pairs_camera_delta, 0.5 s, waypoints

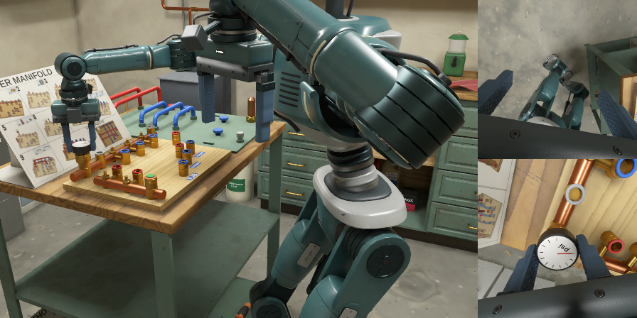R -409 -33 1202, 0 92 39, 98 -7 16, 49. L -7 -53 680, 0 92 38, -67 -28 69, 110. Base. Camera 1399, 0 -92 -39

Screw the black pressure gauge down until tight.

R: position x=+1 y=+0 z=+1 rotation rx=+0.1 ry=+12.9 rz=+5.4 grip=-6 | L: position x=+0 y=+0 z=+0 | base forward=+0 left=+0 turn_left=+0.0
